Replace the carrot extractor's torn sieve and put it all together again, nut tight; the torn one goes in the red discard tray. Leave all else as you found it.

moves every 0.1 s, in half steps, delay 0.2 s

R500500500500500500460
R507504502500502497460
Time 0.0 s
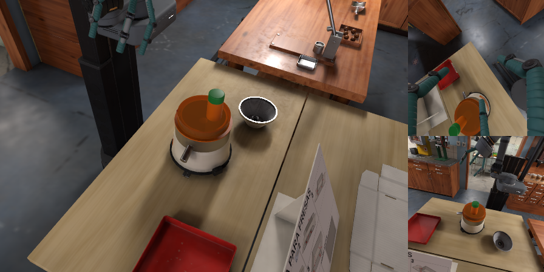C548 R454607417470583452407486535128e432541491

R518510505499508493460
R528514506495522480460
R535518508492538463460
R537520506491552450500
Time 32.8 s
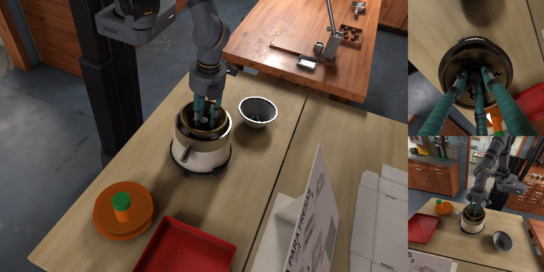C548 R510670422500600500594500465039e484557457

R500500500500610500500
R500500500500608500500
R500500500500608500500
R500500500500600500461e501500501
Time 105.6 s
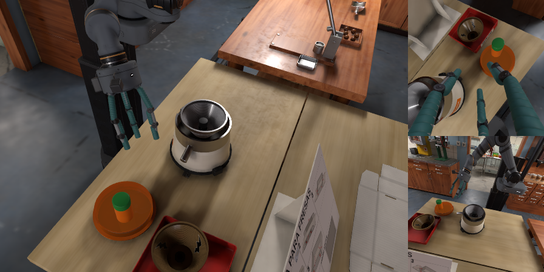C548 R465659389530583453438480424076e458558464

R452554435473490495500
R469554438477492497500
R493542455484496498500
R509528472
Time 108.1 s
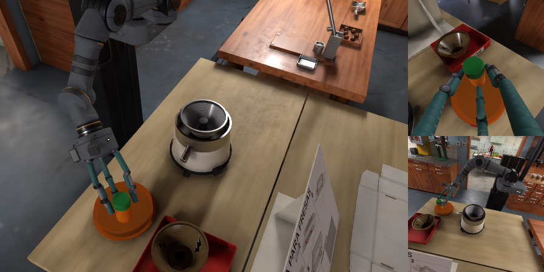C548 R457687357542566437446462425061e443596441

R499502501500500500460
R501502501500500500460
R501500501500500500490
R501500501500500500490
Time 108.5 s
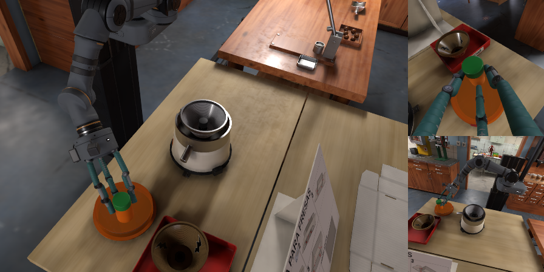C548 R457687357542566437446462425054e443596441

R500500500500500500490
hold
hold
hold
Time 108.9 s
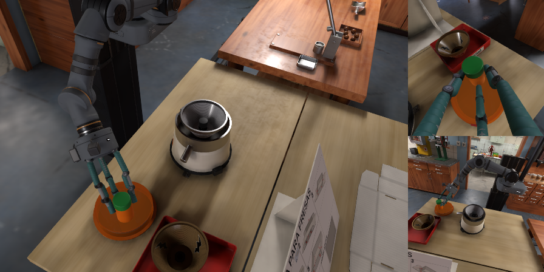C548 R457687358541566437446462425053e443595441

R500486500
R501468501
R510440510500496500500
R519416520501488501500
R529406530504480504500
R537406539504476504500
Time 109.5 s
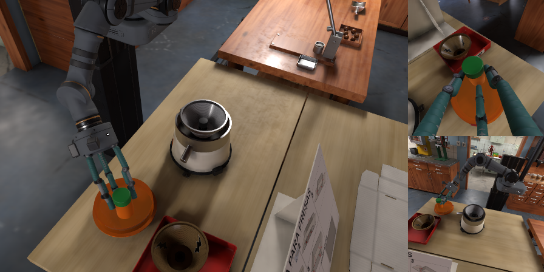C548 R458681358542566438447462424053e444590443

R544410546504472504500
R550416552504472502500
R554422556504472502500
R558428561503470500500
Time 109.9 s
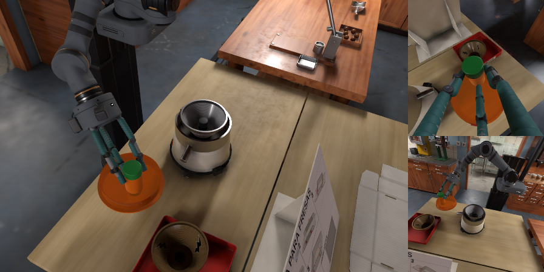C548 R465661367549570447462463415053e448572448

R562434565501470499500
R564440566501470499500
R568446571501470499500
R571454574502472496500
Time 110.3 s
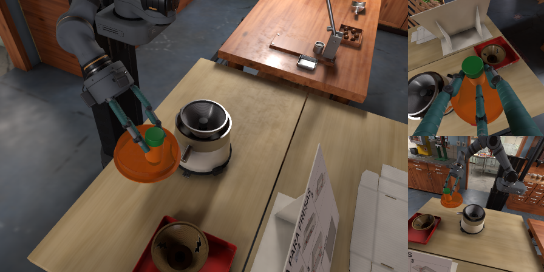C548 R478645380558571460481464409053e453561456

R573464577500472494500
R575472581500470494500
R576484582500470494500
R575498581499472493500
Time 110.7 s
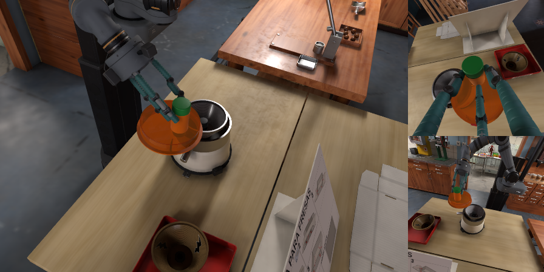C548 R493635396566570473499464407053e460554465

R571512574499478493500
R559524565500484494500
R539528543500490497500
R518524519
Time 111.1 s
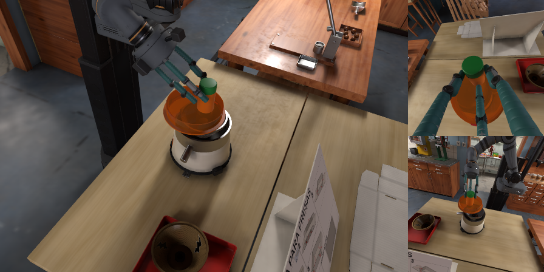C548 R509634413573567485516463409053e466551471

R504514504
R499504501
hold
hold
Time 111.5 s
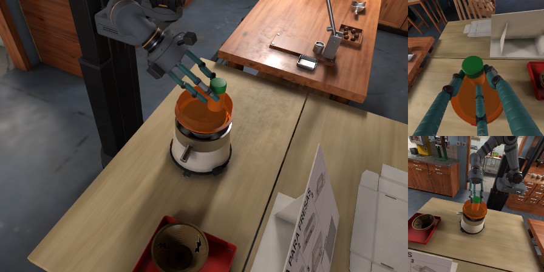C548 R514640419575566489519462409053e468552471

hold
hold
R501508499e504510502
R503518500499502501500e506512500
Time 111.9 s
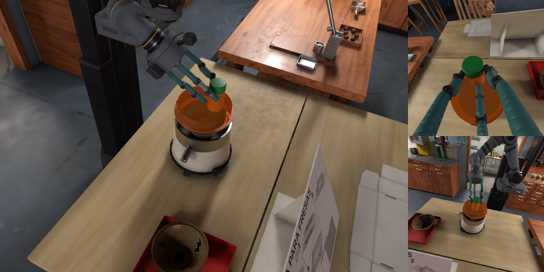C548 R514640419574566489519462409053e468552471

R503524500
R500526500
R499526499
R500522500
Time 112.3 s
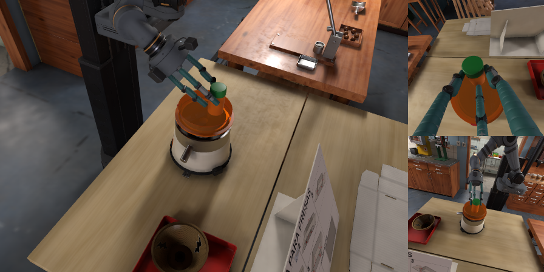C548 R515644419574566487519462410053e469554471

R499518501
R499514501
R500508500
hold
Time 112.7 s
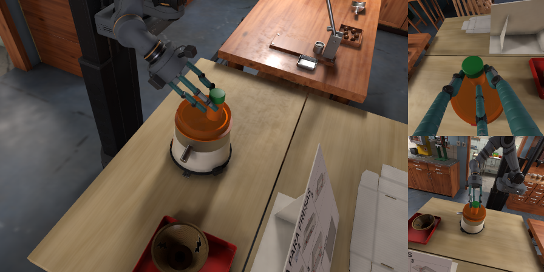C548 R515649419574566488519462409053e468557468

hold
R503504500500500500518
R506502500
hold
R500496500
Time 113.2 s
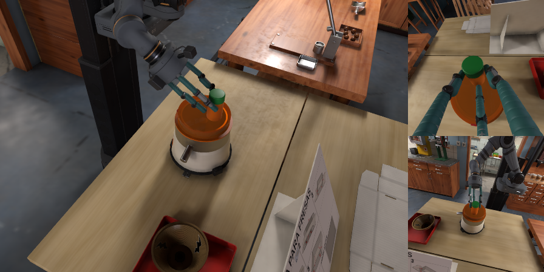C548 R515649419574566488519462409056e468557467

R489490503
R476480504500500500540
R457460508500500500540
R443442510500500500540
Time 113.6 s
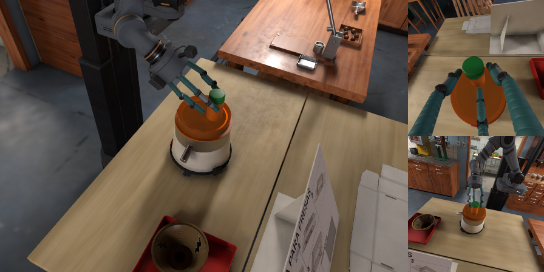C548 R514648419574566488519462409072e468557468

R438434510500500500540
R442434509500500500538
R457448508
R474468505
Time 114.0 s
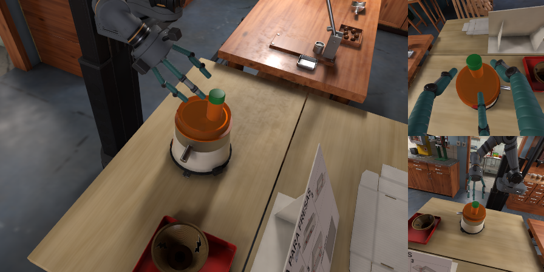C548 R503637421574566487518461410099e464551474

R489486503
hold
hold
hold
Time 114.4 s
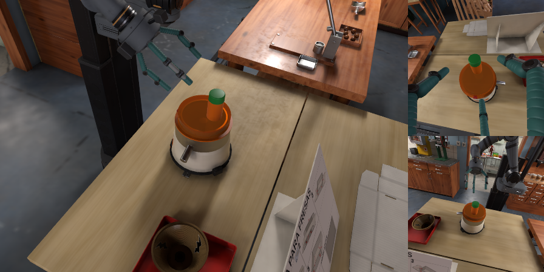C548 R497629422574566487518461410128e462548478

R500498500
hold
hold
hold
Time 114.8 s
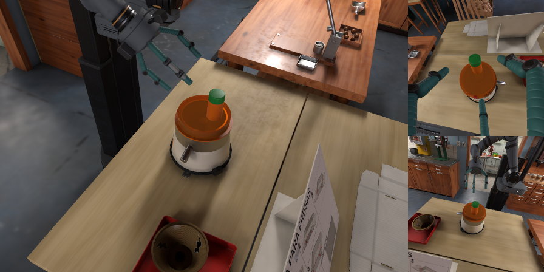C548 R497629422574566487518462410128e461548477

hold
hold
hold
hold
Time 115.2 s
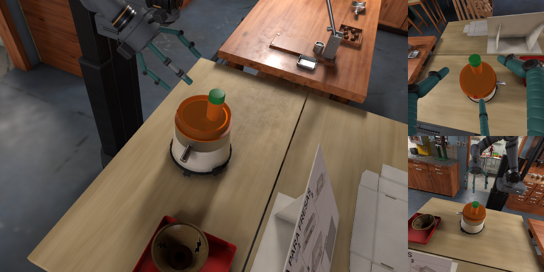C548 R497629422574566487518462410128e461548477

hold
hold
hold
hold
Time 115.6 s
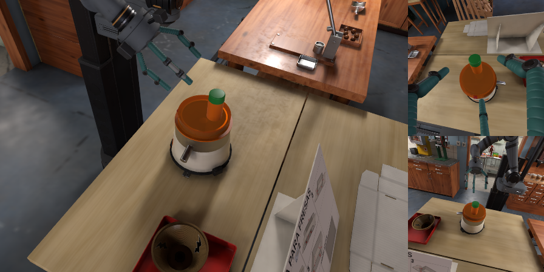C548 R497629422574566487518461410128e461548477

done
